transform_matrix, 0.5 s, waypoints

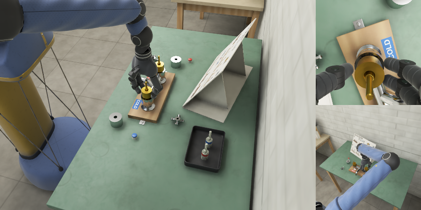R 743 -175 114, 0 1 -100, -89 46 0, 47, tips 0 -35 177, 15 34 178, -15 34 178. Base. Camera 977 -978 894, -16 68 -72, 98 20 -3
matrix: -0.465 -0.885 0.005 0.743 -0.885 0.465 0.005 -0.175 -0.007 -0.002 -1.000 0.114; gripper: 0.047; thumb: 0.000 -0.035 0.177; index: 0.015 0.034 0.178; middle: -0.015 0.034 0.178
base: 0.000 0.000 0.000

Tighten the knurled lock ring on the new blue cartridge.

matrix: 0.475 -0.880 0.002 0.743 -0.880 -0.475 0.003 -0.174 -0.002 -0.003 -1.000 0.114; gripper: 0.046; index: 0.015 0.034 0.179; middle: -0.015 0.034 0.177
base: 0.000 0.001 0.000
